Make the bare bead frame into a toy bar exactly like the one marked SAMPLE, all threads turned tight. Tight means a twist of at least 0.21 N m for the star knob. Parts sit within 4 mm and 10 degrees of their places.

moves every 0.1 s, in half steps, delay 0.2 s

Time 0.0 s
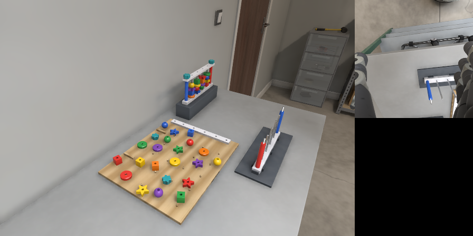C531 R668585426500600500429500429152t500408676i530590678m500590678r470590678e681497330

hold
B504500505
B516500519
B531501537
R492502503 B542502552
R493502501 B549503559
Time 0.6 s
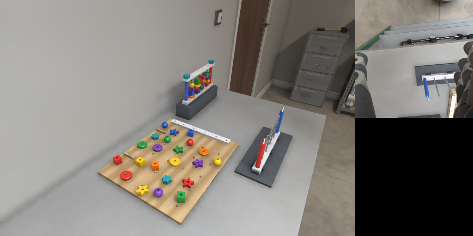C531 R660585428499600500432500427152t500408676i530590678m500590678r470590678e678497331

B551503559
B547502554
B537502544
B524501531
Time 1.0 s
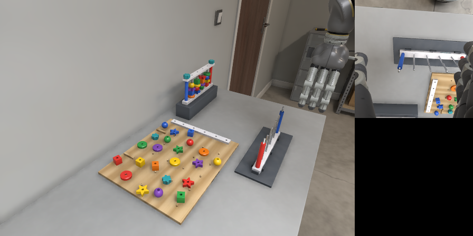C531 R619585433500600500446500416152t500408676i530590678m500590678r470590678e656497341

B510500512
R507498502
hold
hold
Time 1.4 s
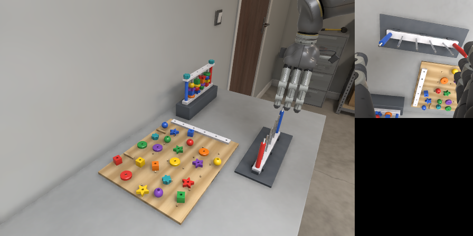C531 R602585433501600500453500412152t500408676i530590678m500590678r470590678e642497345

hold
hold
hold
Ri500502499r500502499
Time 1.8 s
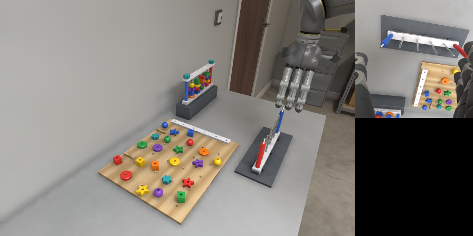C531 R603585434500600500453500412152t500408676i530590678m500590678r470590678e643497345

Ri500511495r500511495
Ri500517491r500517491
Ri500523487r500523487
Ri500521487r500521487
Ri500517487r500517487
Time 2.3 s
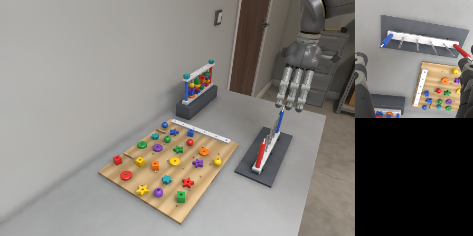C531 R603585433500600500453500412152t500408676i530603672m500590678r470603672e643497345

hold
hold
hold
R497498500499508498500
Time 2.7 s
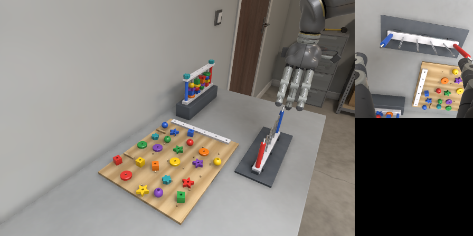C531 R603585433500600500453500412152t500407676i530623658m500590678r470623658e643497345

R496494498498516497500
R493490498495522494500
R493488498495528491500
R490488497494532492500
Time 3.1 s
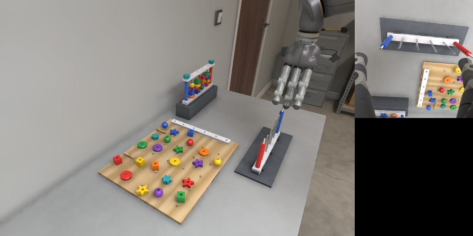C531 R602584433502600498446500416152t500407676i530624657m500590678r470624657e642497346

R490488497492534493500
R492488499492532493500
R490488497492532493500
R490486497492534493500
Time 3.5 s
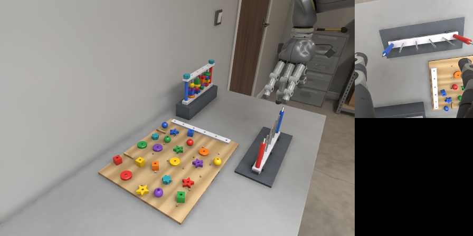C531 R600581433506600493426500432152t500407676i530624657m500590678r470624657e639499349

R492486499492534493500
R492488499491532495500
R492488499490532497500
R493488498490532497500
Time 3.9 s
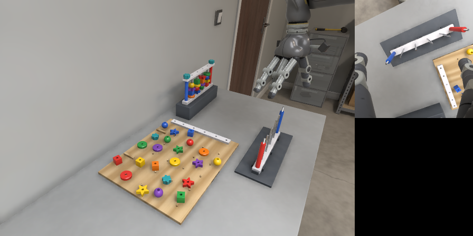C531 R599578432509598485411500453152t500407676i530624657m500590678r470624657e636501354

R493488498490532497500
R493488498490532497500
R493488498490532497500
R493488498489534499500
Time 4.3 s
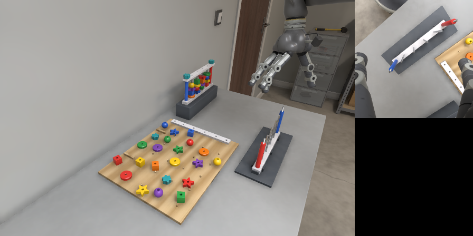C531 R597575431506597476403500477152t500407676i530624657m500590678r470624657e634503358

R493488498490534500500
R493488498490532500500
R495486496488532501500
R496488498490534503500
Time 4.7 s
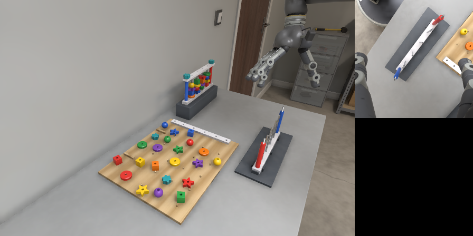C531 R595573431499595468400500503152t500407676i530624657m500590678r470624657e633505361

R496488498490534503500
R495486496490532503500
R493488498491532505500
R495488496491532505500
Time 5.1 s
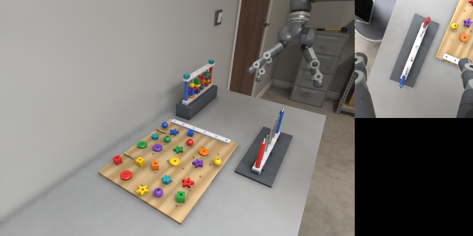C531 R593570430489592462404500529152t500407676i530624657m500590678r470624657e633505363

R496488495492530503500
R495490496492524503500
R496492498495518504500
R500496500497510502500
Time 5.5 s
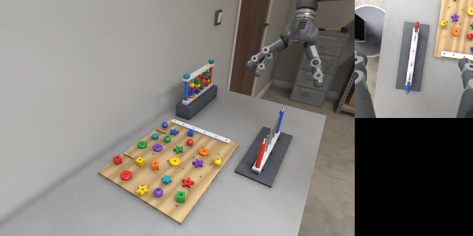C531 R592567429477589460414500551152t500407676i530624657m500590678r470624657e635505362

hold
hold
hold
hold
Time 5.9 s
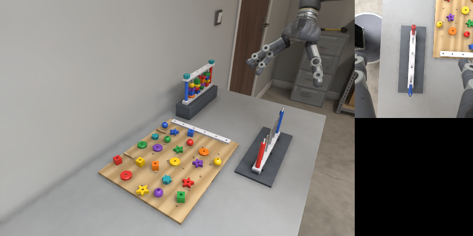C531 R592566429473588460417500556152t500407676i530624657m500590678r470624657e636504361

R483498498500508500500
R465498494500518500500
R448496492500526500500
R437494491501532502500
R429492490501536502500
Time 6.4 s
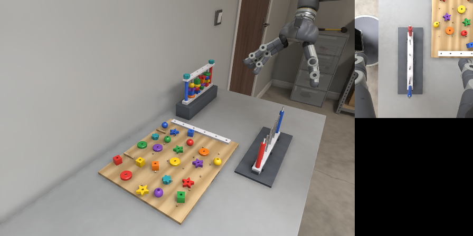C531 R588566429471587461421500561152t500407676i530624657m500590678r470624657e635504360

R427492488501538502500
R426492489500538503500
R427492491500536503500
R427492491501536502500
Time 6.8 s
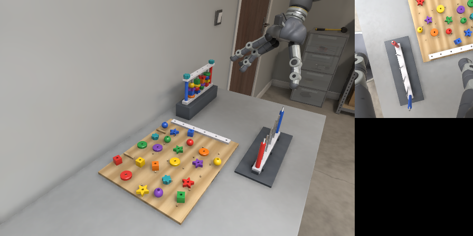C531 R572565427461587471440500580152t500407676i530624657m500590678r470624657e633502354

R426492489501538502500
R426494489501538502500
R426494489501538502500
R425492488501538502500
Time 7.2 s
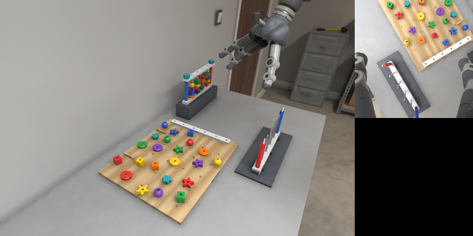C531 R556563425454587482465501594152t500407676i530624657m500590678r470624657e631500348

R425492488502536503500
R426494489502536503500
R426494489501538502500
R425492488501538502500
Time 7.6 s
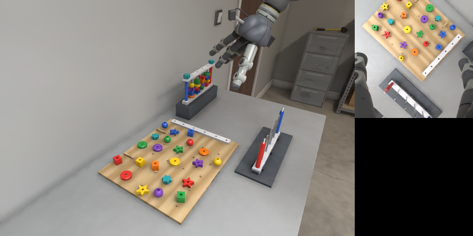C531 R539561422450587496493500600152t500407676i530624657m500590678r470624657e629499343

R423492489502536503500
R423494489502536503500
R424494490501538502500
R426494489501536502500
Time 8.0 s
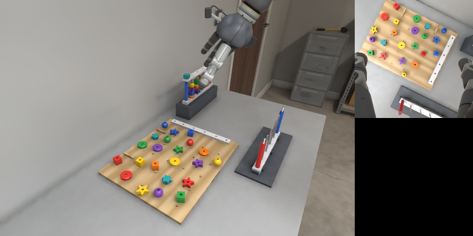C531 R522560420450586511521500598152t500407676i530624657m500590678r470624657e623500340

R427492488502534503500
R443494491502528503500
R458496495501520502500
R479498499500512500500
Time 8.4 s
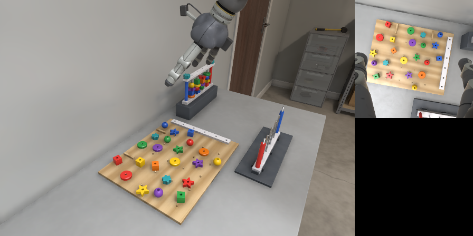C531 R506558418454586525548500588152t500407676i530624657m500590678r470624657e613504337

hold
hold
hold
hold
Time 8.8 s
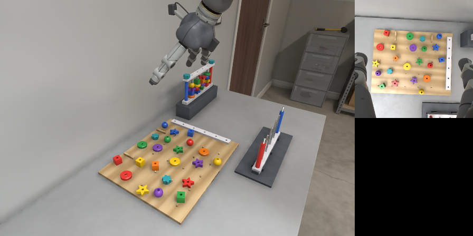C531 R500558417457586529556500583152t500407676i530624657m500590678r470624657e607507336

R499500498
hold
R500496500
R501488502e499486496
R501474502e499470496
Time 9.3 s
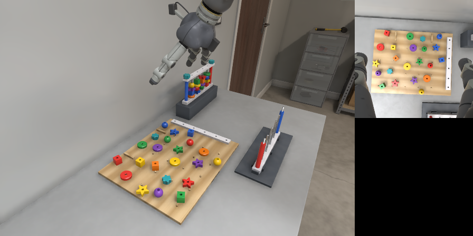C531 R500558417457585529556500583152t500407676i530624657m500590678r470624657e608506336

R499460498e500460497
R500452500e500458500
R500446500e500458500
R500452500e500458500
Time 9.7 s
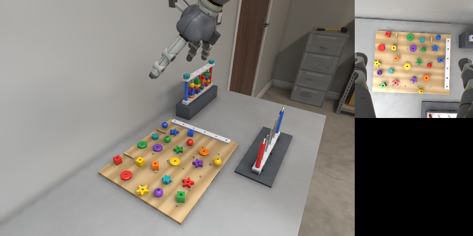C531 R500552417457585529556500583152t500407676i530624657m500590678r470624657e607501336

R500456500e502458499
R501460502e502458499
R501456502e502458499
R500456500e502458499
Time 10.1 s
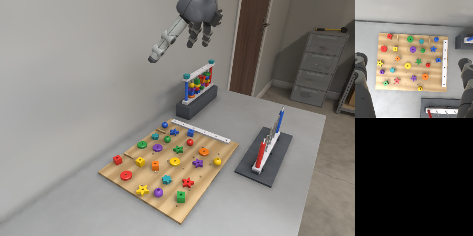C531 R500541417457585529556500583152t500407676i530624657m500590678r470624657e607492336

R500460500e502458499
R500460500e502458499
R500460500e502458499
R500466500e502458499
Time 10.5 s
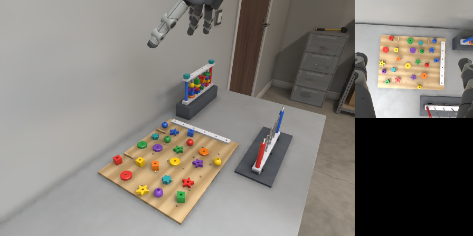C531 R500532417457585529556500583152t500407676i530624657m500590678r470624657e607482336

R500480500e502468499
hold
hold
hold
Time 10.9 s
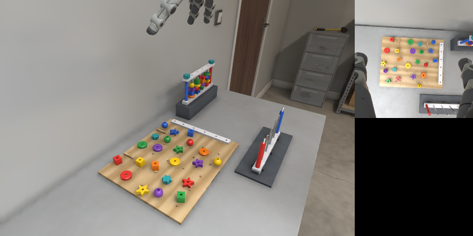C531 R500525417457585529556500583152t500407676i530624657m500590678r470624657e607474336

hold
hold
R497516510t500507500m500494500
R493534521500498500500t500512500m500488500
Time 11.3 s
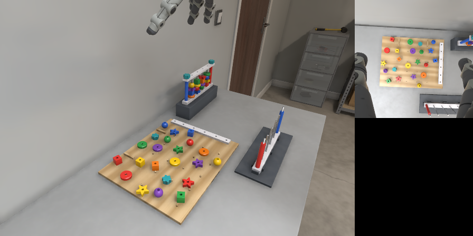C531 R500525417457585529556500583152t500407676i530624657m500590678r470624657e607473336

R492560532499490496500t500511500m500489500
R490580536498484494500t500509499m500490499
R489590539499482493500t500507499m500489499
R491592535498480491500t500507500m500489500
